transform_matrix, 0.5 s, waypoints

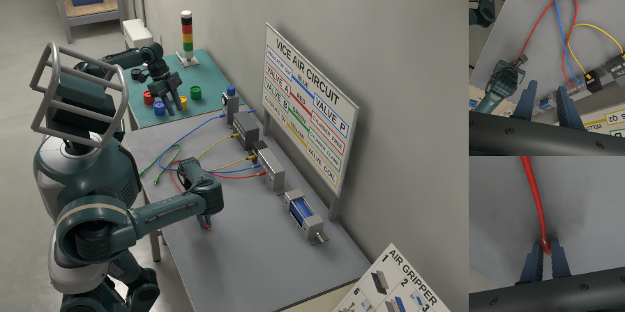R 358 63 15, 16 -43 -89, 94 34 0, 13. L 310 340 304, 27 -32 -91, 77 64 0, 30. Base. Camera 195 -1023 1269, 18 74 -65, 98 -22 1
right matrix: -0.304 0.939 0.160 0.358 0.837 0.343 -0.427 0.063 -0.456 0.004 -0.890 0.015; gripper: 0.013
left matrix: -0.578 0.770 0.273 0.310 0.699 0.639 -0.321 0.340 -0.421 0.005 -0.907 0.304; gripper: 0.030
base: 0.000 0.000 0.000

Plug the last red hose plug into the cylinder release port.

right matrix: -0.302 0.939 0.163 0.359 0.838 0.343 -0.424 0.064 -0.455 0.009 -0.891 0.039; gripper: 0.000
left matrix: -0.578 0.769 0.272 0.311 0.699 0.639 -0.322 0.340 -0.421 0.004 -0.907 0.304
